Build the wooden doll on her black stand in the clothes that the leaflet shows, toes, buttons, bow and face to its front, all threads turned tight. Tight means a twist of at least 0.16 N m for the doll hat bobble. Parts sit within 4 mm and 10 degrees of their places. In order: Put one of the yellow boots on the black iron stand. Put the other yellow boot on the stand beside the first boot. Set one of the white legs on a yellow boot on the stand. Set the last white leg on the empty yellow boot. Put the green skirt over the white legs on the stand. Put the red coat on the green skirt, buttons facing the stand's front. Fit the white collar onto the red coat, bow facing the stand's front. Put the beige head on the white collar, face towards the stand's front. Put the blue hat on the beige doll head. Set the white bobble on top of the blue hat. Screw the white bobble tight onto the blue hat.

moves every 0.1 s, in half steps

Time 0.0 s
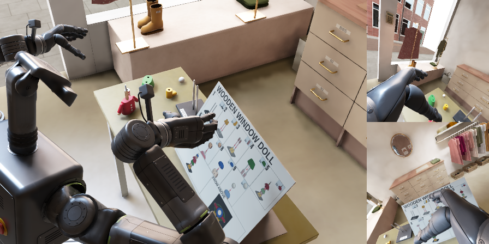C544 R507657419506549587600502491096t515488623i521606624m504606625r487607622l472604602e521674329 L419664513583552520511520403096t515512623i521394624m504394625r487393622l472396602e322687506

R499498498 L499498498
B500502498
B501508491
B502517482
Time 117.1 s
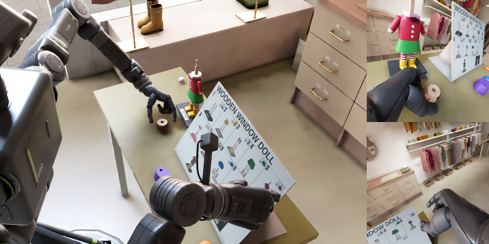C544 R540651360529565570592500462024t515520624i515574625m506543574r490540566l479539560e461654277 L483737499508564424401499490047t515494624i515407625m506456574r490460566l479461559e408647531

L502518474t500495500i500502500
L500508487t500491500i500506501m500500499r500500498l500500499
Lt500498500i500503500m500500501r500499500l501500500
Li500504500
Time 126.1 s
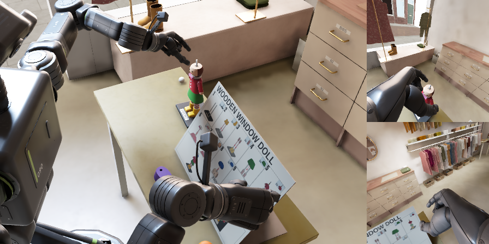C544 R540651360529565570592500462024t515520624i515574625m506543574r490540566l479539560e461654277 L506668505573568495495499400043t515493624i515413625m506456574r490460566l478461559e410646531

L541440415501538502500
L543456410501538502500
Re500500500 L540478409501538502500e554482492
L533498408501540502500
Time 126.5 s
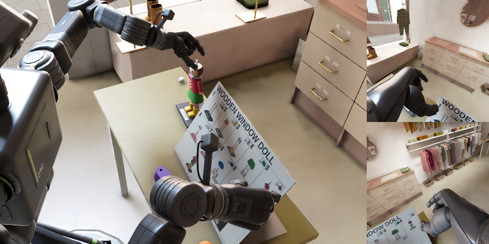C544 R540651360529565570592500462024t515520624i515574625m506543574r490540566l479539560e461654277 L515659484568569474466499406043t515493624i515413625m506456574r490460566l478461559e422644530

L523518409502540499500
L512540415500538500500
L504552421500538500500
L500560426501540502500
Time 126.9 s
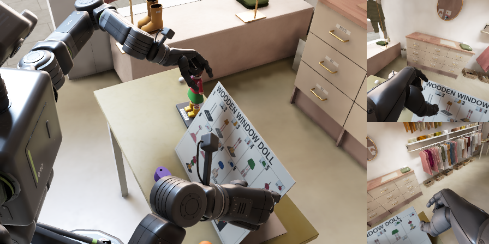C544 R540651360529565570592500462024t515520624i515574625m506543574r490540566l479539560e461654277 L517668467558569458442499419043t515493624i515413625m506456574r490460566l478461559e427644529

L493564431501540502500
L489566436501540502500
L484570439503540501500
L483572441502540499500
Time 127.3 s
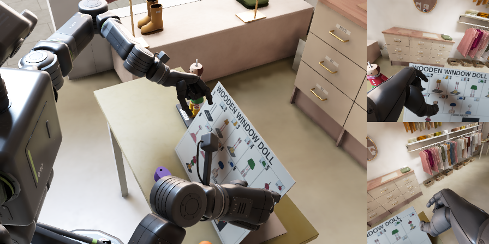C544 R540651360529565570592500462024t515520624i515574625m506543574r490540566l479539560e461654277 L515682453543571444421500438043t515493624i515413625m506456574r490460566l478461559e428647529

L480574440500538500500
L478574441501538502500e514512497
L476578440503538501500e523514492
L474578441502540499500e523518492
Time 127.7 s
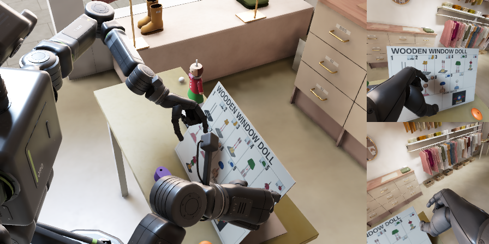C544 R540651360529565570592500462024t515520624i515574625m506543574r490540566l479539560e461654277 L511696442529572436409500458043t515493624i515413625m506456574r490460566l478461559e432650528

L471582441502538499500e530524489
L470584439503538501500
L469586437503536501500
L471588436500534500500
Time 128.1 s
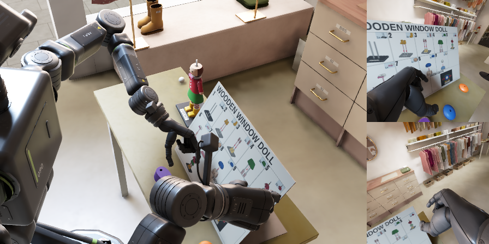C544 R540651360529565570592500462024t515520624i515574625m506543574r490540566l479539560e461654277 L503716428509573432401500487043t515493624i515413625m506456574r490460566l478461559e439656525

L472584438500530500500
L474576441502526499500
L480560449502520499500
L488542464500514500500
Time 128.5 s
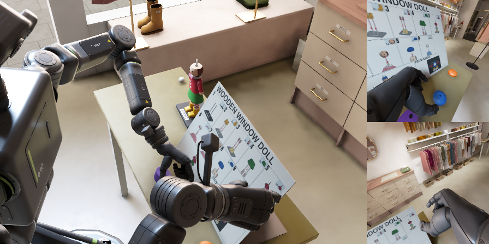C544 R540651359529565570592500462024t515520624i515574625m506543574r490540566l479539560e461654277 L499730418498573432400500503043t515493624i515413625m506456574r490460566l478461559e447666519

L493524479500508500500e521512484
Le511502492
L499500498
hold
hold
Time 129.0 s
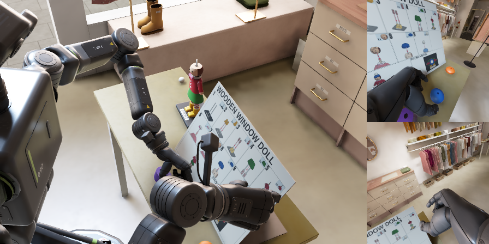C544 R540651359529565570592500462024t515520624i515574625m506543574r490540566l479539560e461654277 L498733415495573432400500507043t515493624i515413625m506456574r490460566l478461559e449668517

L499510489t500497500i500503500
L497522477
L497532468t500493500i500507500m500500498r500500498l500500499
L496532466t499500500i500501500m500500501r500500501l501500500
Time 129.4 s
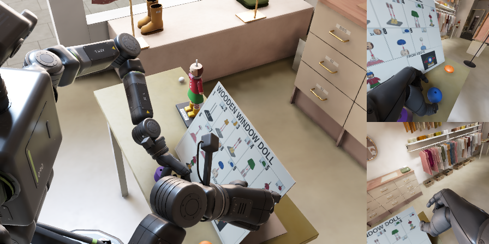C544 R540651359529565570592500462024t515520624i515574625m506543574r490540566l479539560e461654277 L498737411495573432400500507038t515490624i515417625m506456573r490460566l478461559e451672514

L496528471t500496500i500505500m500501500r500500499
L496520479t500501500i500499500m500500501r500500501l500500501
L497510490
Lt500501500
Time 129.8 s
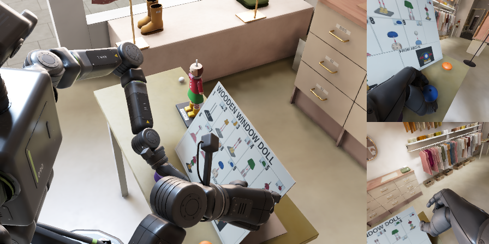C544 R540651359529565570592500462024t515520624i515574625m506543574r490540566l479539560e461654277 L498742407495573432400500507035t515488624i515419625m506456574r490460566l479461559e453677510

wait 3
Lt499497500i500503500
Lt499495500i500505500
hold
Lt500495500i500505500
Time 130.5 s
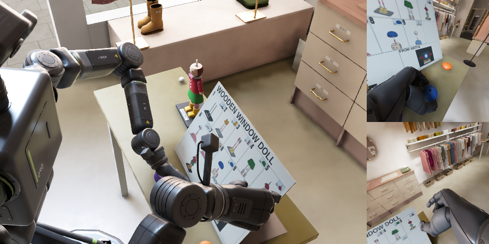C544 R540651359529565570592500462024t515520624i515574625m506543574r490540566l479539560e461654277 L497742407495573432400500507032t516486624i515422625m506456574r490460566l478461560e453677510

Lt499496500i500505500
Lt499496500i500505500
Lt499499500i500502500
Lt500495499i501504499m500500498r500500498l501500498
Lm500500497r500500497
Lt499494499i500506499m500500497l501500497
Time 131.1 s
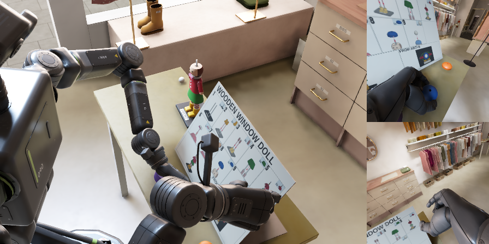C544 R540651359529565570592500462024t515520624i515574625m506543574r490540566l479539560e461654277 L498742407495573432400500507028t516484624i516425625m506456572r490460564l479461558e453677510

L500496500m500500497r500500497
L498486501m500500497l500500498
L498470501t500494500m500500497r500499498l500499498
L503450505500496500500
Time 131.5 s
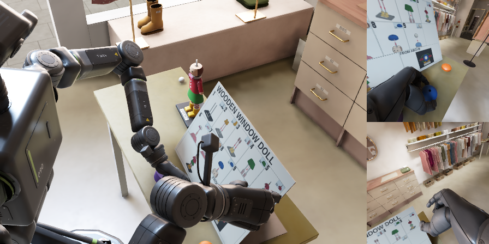C544 R540651359529565570592500462024t515520624i515574625m506543574r490540566l479539560e461654277 L498738407496573432400500506028t515483624i515425625m506456568r490460561l479460555e453676511

L512434514502490499500e506458515
L524420528502484499500r500499499e501446520
L535412541500478500500e492440524
L543406552500474500500
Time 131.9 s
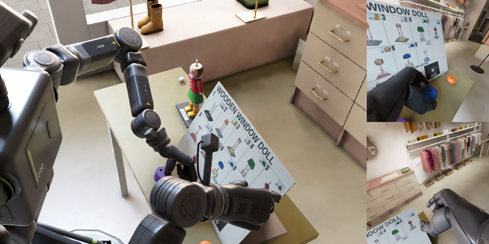C544 R540651359529565570592500462024t515520624i515574625m506543574r490540566l479539560e461654277 L504722413504573432400500494028t515483625i515425625m506456568r490459560l479460555e453666515

L544410558500472500500
L542414564500470500500
L540414567498468501500
L534416570500468500500
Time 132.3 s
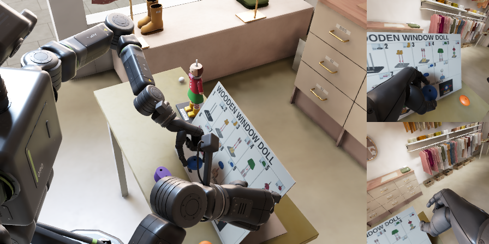C544 R540651359529565570592500462024t515520624i515574625m506543574r490540566l479539560e461654277 L512707425517573434403500475028t515483625i515425625m506456568r490459560l479460555e447656520

L527416574500466500500e465458523
L519418580500464500500e458460524
L510420585499464498500e449470524
L502426587500464500500e445478524
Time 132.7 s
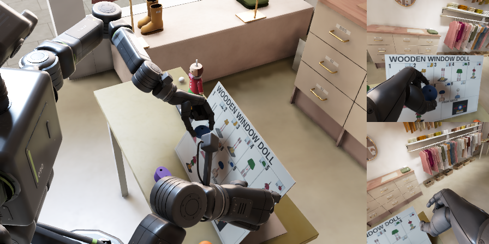C544 R540651359529565570592500462024t515520624i515574625m506543574r490540566l479539560e461654277 L517689443535573441414500449028t515483625i515425625m506456567r490459560l479460555e439649525

L496432592500464500500e441482522
L492440597500464500500e439488518
L489448600500464500500e439492516
L488454603500464500500
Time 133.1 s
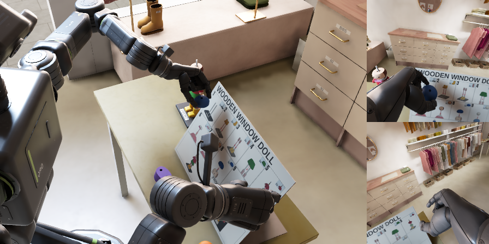C544 R540651360529565570592500462024t515520624i515574625m506543574r490540566l479539560e461654277 L517677464548573451429499429028t515483625i515425625m506456567r490459560l479460555e426646529

L488460606500464500500
L489466608500466500500
L489470609500466500500
L490474611502468499500
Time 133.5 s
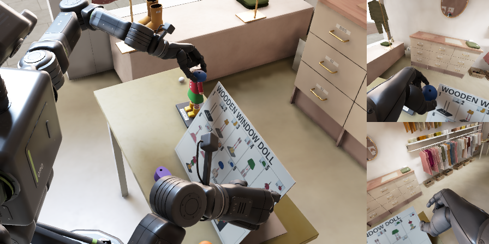C544 R540651360529565570592500462024t515520624i515574625m506543574r490540566l479539560e461654277 L515671484557573462446499416028t515483625i515425625m506456567r490459560l479460555e414646531

L489482609502470499500
L491490608500474500500t502494499
L492498606500476500500
L493508585500480500500
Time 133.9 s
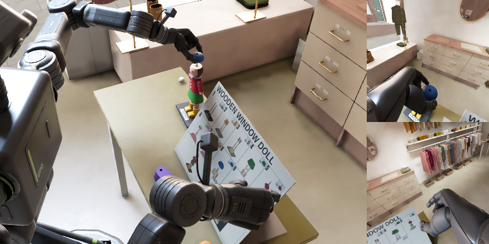C544 R540651360529565570592500462024t515520624i515574625m506543574r490540566l479539560e461654277 L513669509564573475465499406027t516483624i515425625m506456567r490459560l479460555e404647531

L495520564500484500500e480508501
L497528533
L498526514502496499500
L498516501
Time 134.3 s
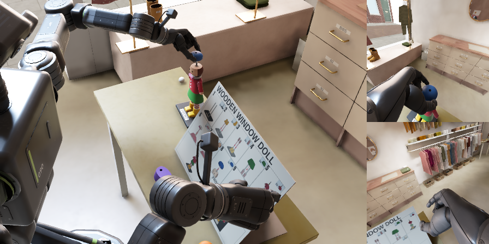C544 R540651360529565570592500462024t515520624i515574625m506543574r490540566l479539560e461654277 L513675516565573479470499405027t516483624i515425625m506456567r490459560l479460555e401648531

Lt500495499
hold
hold
L499498498
hold
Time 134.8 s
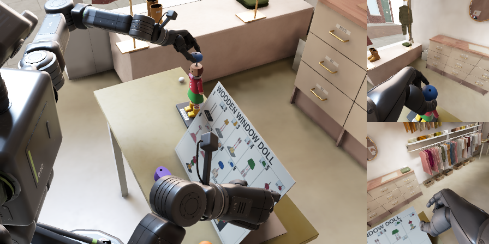C544 R540651360529565570592500462024t515520624i515574625m506543574r490540566l479539560e461654277 L513675516565573479470500405028t516483624i515425625m506456567r490459560l479460555e401648531

L501502497501498502500
L505506497
L507510496501500502500t499494500
L504514498
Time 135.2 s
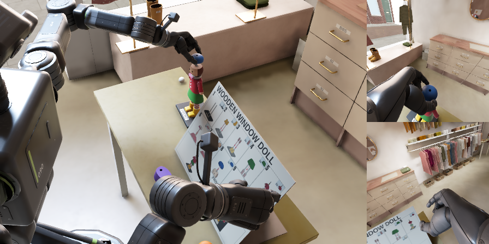C544 R540651360529565570592500462024t515520624i515574625m506543574r490540566l479539560e461654277 L514677516565574480470500405028t516483624i515425625m506456567r490459560l479460555e402648531

L501518497
L499524498
L499524498
L499520498
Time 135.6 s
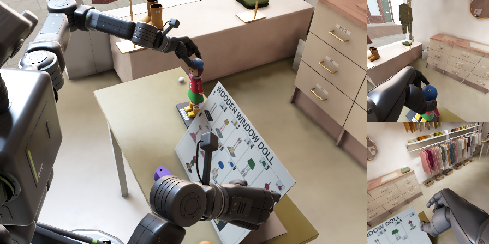C544 R540651360529565570592500462024t515520624i515574625m506543574r490540566l479539560e461654277 L514682516565574480470500405028t515483625i515425625m506456567r490459560l479460555e403647531

L499512498
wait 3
Lt500496500i501504500
Lt500499500i500501500
Lt500501500i500499500
Lt500501500
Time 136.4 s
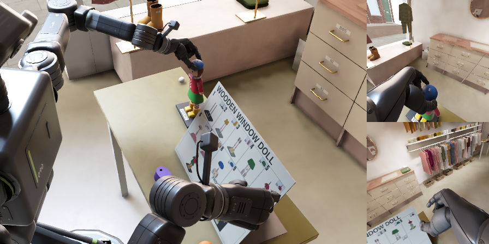C544 R540651360529565570592500462024t515520624i515574625m506543574r490540566l479539560e461654277 L514683516565573480470500405029t516484625i515424625m506456567r490459560l479460555e403647531

L499500498t500502500i500498500
Lt500503500i500498500
Lt500506500i500494500m500500501r500500501l500500501
Lt499506500i500493500m500500504r500500502l500500502
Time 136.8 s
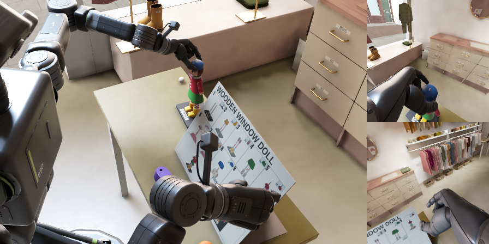C544 R540651360529565570592500462024t515520624i515574625m506543574r490540566l479539560e461654277 L514684516565574480470500405035t516488625i515420625m506456568r490459561l479460555e403647531

Lt499504500i500495500m500500505l500500503
Lm500500505r500500502l500500502
Lr499500502l500500502
hold
L497494499r500500502
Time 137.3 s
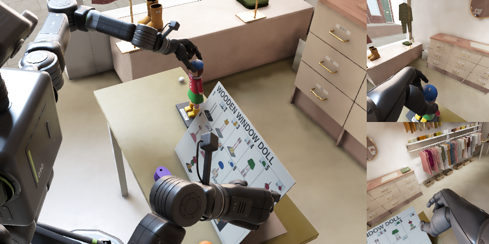C544 R540651360529565570592500462024t515520624i515574625m506543574r490540566l479539560e461654277 L514684516565574480470500405040t515491625i515416625m506456574r490459564l478460558e403647531

L489488501l500501501
L481480503t500499500r500501501
L476474506501500502500r500501501
L470474511502502504500
